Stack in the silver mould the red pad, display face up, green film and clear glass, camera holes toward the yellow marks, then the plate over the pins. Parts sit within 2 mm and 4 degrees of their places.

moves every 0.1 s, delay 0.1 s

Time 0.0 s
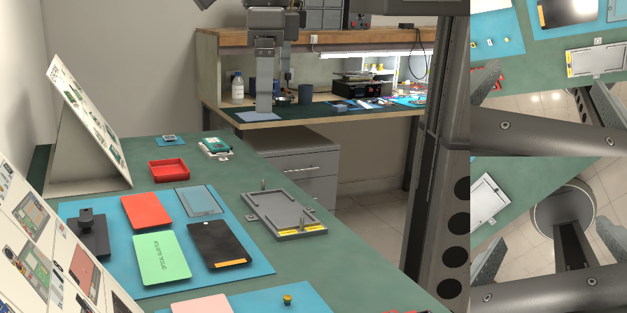C519 R527535510500600500505500600110e501444560 L510535411500600500505500600110e541423378

hold
R500503500 L500502500
R500510500e500510500 L500509500e500509500
R500519500e500519500 L500519500e500519500
R500526501e500526500 L500527500e499526500
R500528500e500527500 L500529500e498527500
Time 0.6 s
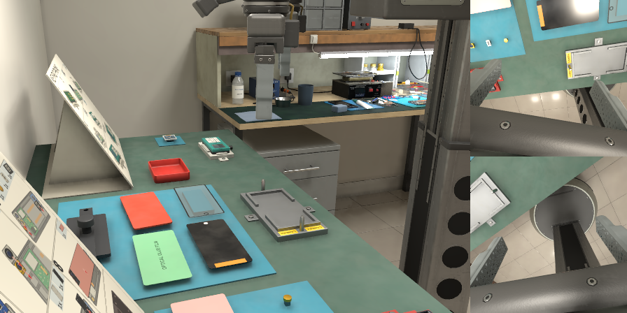C519 R527540510500600500505500600110e501450560 L510540411500600500505500600110e541429378

R500528501e500527500 L500527500e498526500
R500522500e500523500 L500522500e501523500
R500513500e501515501 L500513501e503516500
hold
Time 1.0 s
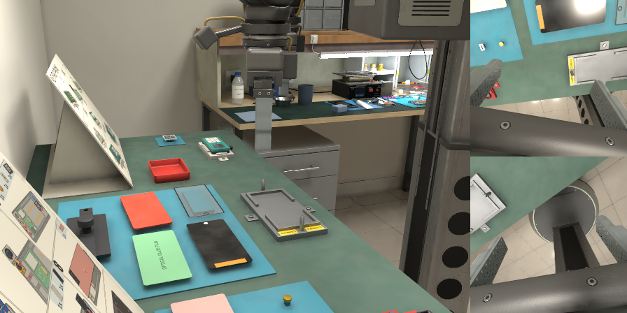C519 R526549510500600500505500600110e501459560 L510549411500600500505500600110e541438378

hold
hold
hold
hold
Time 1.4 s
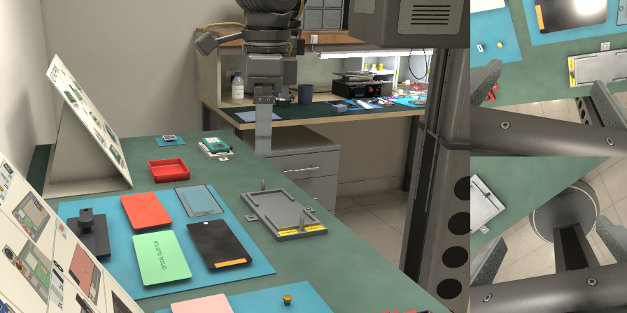C519 R527550510500600500505500600110e501459560 L510550411500600500505500600110e541438378

hold
L500500499
L501499497
L502498494500499501500
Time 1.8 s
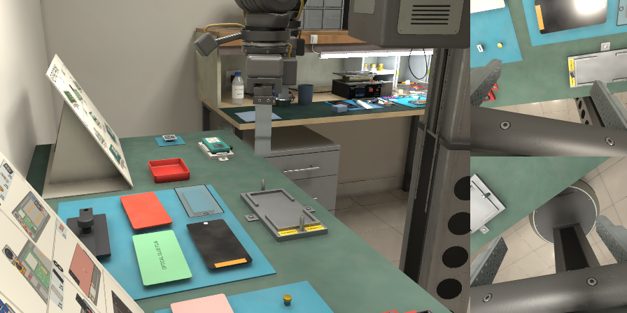C519 R527550510500600500505500600110e501459560 L510550411500600500505500600110e541438378

L503498491
L504498488499498501500e512499494
L505498486499498501500e513498494
L506498484499497502500e516499493
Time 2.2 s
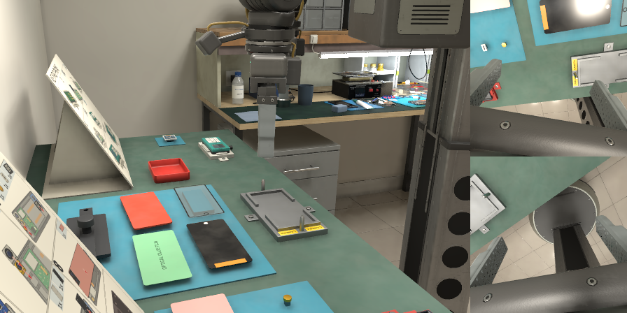C519 R527550510500600500505500600110e501459560 L511549407499600500504500600110e546438376

L507498483500497502500e521502489
L509499481500497502500e523504489
L511501481500497501500
L513503482501497501500
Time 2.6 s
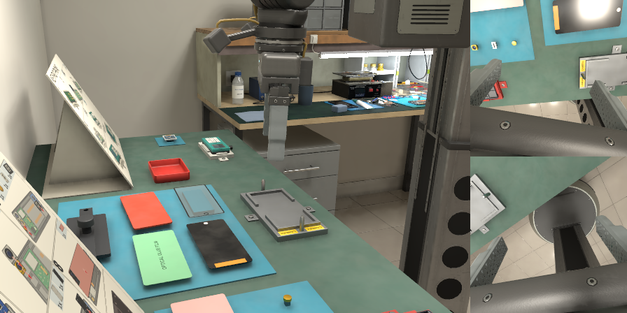C519 R527550510500600500505500600110e501459560 L514549400497600500500500600110e554439371

L514505484502498501500
L515507487502498502500
L515510490503499501500e527517487
L515512494504500501500e525521488
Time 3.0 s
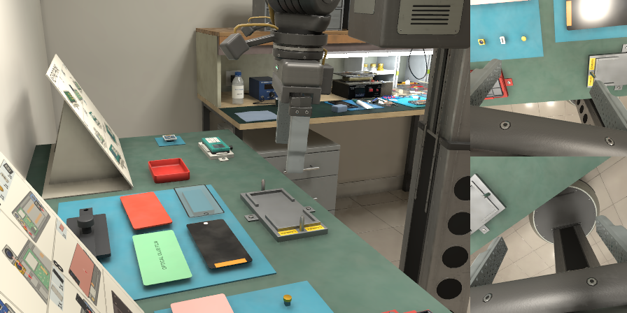C519 R527550510500600500505500600110e501459560 L519551394495600502497498600110e565445366

L514515498505501501500e524526488
L514518503505502501500e521529489
L512520509506503501500e517533491
L509521514506505500500e513534491
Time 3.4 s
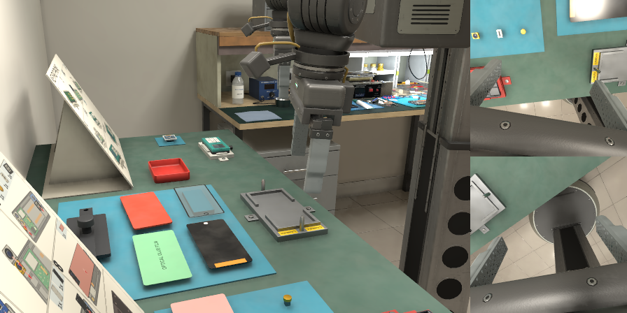C519 R527550510500600500505500600110e501459560 L524557394493599509499491600110e574455362

L507522519507507500500e509539493
L504523524507508500500e502539495
L501523528507510501500e497537497
L498521531507512501500e492535498
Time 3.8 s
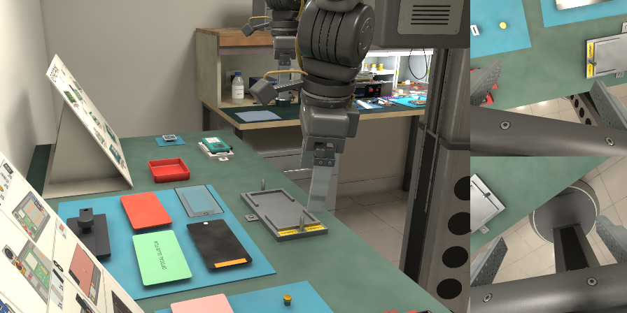C519 R527550510500600500505500600110e501459560 L527565402494598518508482598110e575469360

L496519533506514502500e487535500
L494516535506516502500e484535502
L492513535505517502500e479530504
L490512535504518502500e472523506
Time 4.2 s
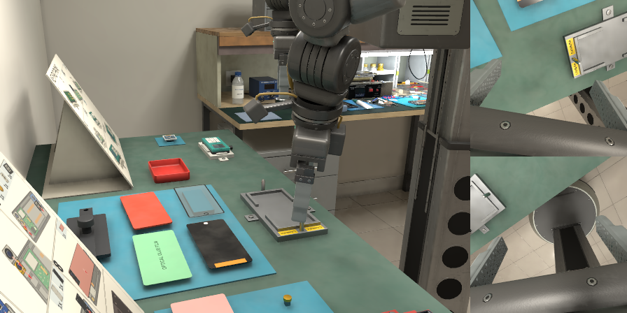C519 R527550510500600500505500600110e501459560 L525572414497596527526475593110e570482361

L489509532502519502500e468518508
L488506530501520503500e466514510
L488504527500521503500e465509511
L487502523498520504500e465505512
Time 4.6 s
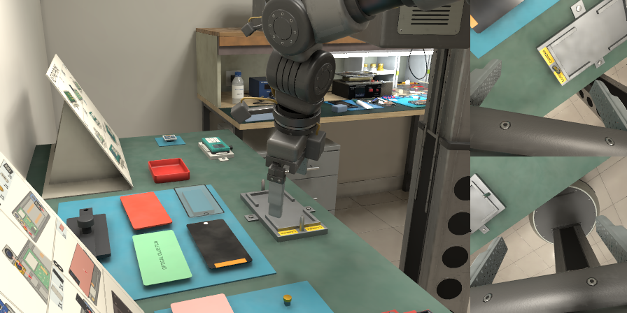C519 R527550510500600500505500600110e501459560 L521576426501595530549473583110e558488364

L487500519497520504500e464499513
L487498515496519504500e466496513
L486496510495519503500e467491513
L486495506494518503500e469488513
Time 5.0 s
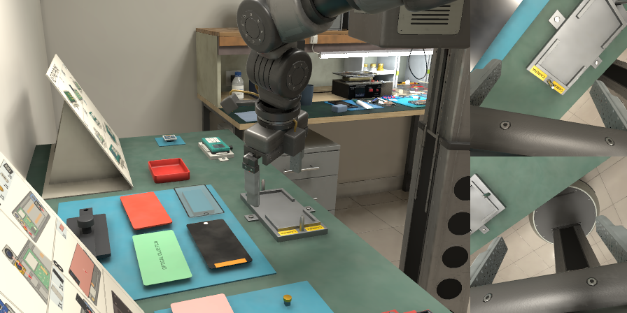C519 R527550510500600500505500600110e501459560 L516576433503597526570479568110e545487369

L487493502493517503500e472486513
L487493499493516504500e475485513
L487492497493514504500e478483512
L488492494493513503500e480480511
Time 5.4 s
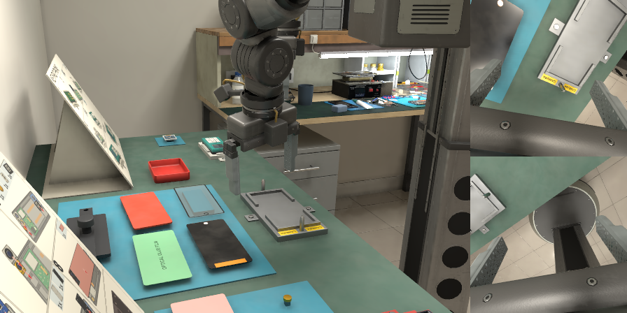C519 R526550510500600500505500600110e501459560 L510573433504599517584488552110e535481373

L488491493493511503500e482481511
L489491492493510502500e484483510
L490491492493508502500e488485509
L492492493494507502500e489487509
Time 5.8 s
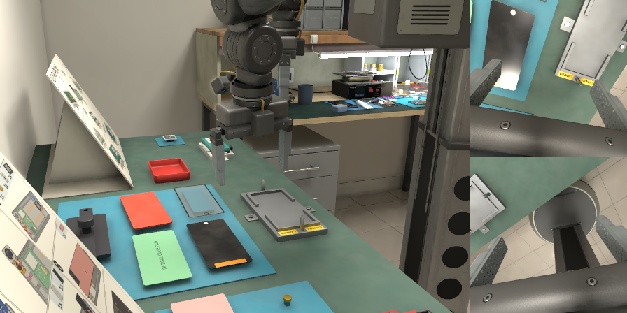C519 R526550510500600500505500600110e501459560 L506570430502600507591495540110e529474377

L493494494495506502500e492488506
L494494495496505502500e494489505
L496496496497503501500e496492503
L498497497498502500500e498495501
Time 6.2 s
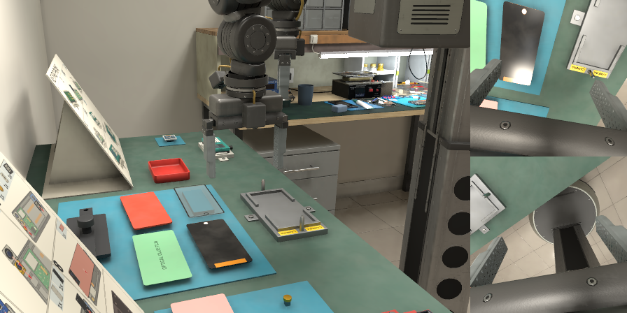C519 R527550510500600500505500600110e501459560 L503568428500600501594500533110e527470379

hold
hold
hold
hold
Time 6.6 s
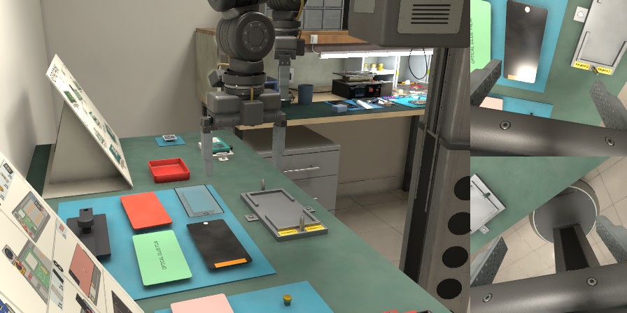C519 R527550510500600500505500600110e501459560 L503567427500600500595500532110e526470379

R501500508e501492504 L492501503500499500470
R501500516e500486511 L483503507
R501500528e498486521 L469505511500498500500
R501499534 L460506514
R502500533 L452508517500498500500
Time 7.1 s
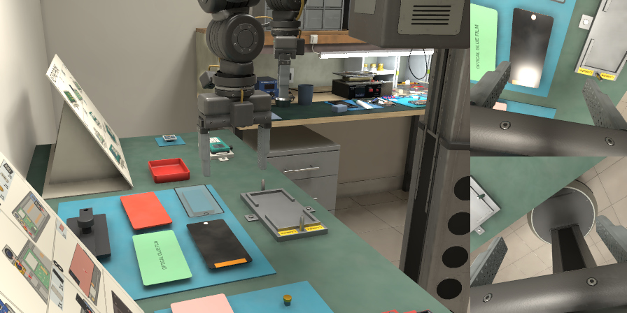C519 R527550516500600500505500600110e500455566 L496568430500600500594500534080e520470385

R501500525 L449510518500498501500
R501500514 L449512517500497501500e470506535
L449513516500497501500e471506536
Re500501500 L453513515e473508537
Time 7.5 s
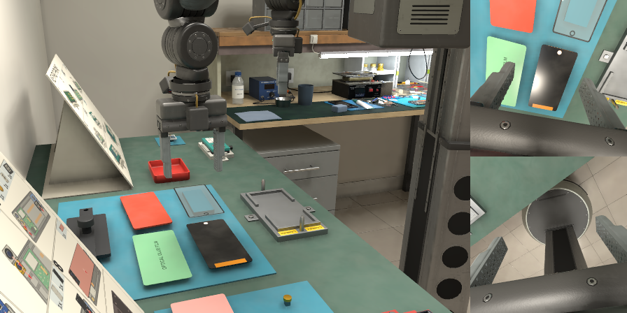C519 R527550525500600500505500600110e499455572 L476573436500600500593500537080e508473397

L457513514500498500500e476509535
L467512511500498501500e483509527
L477509508e489508519
L488505504
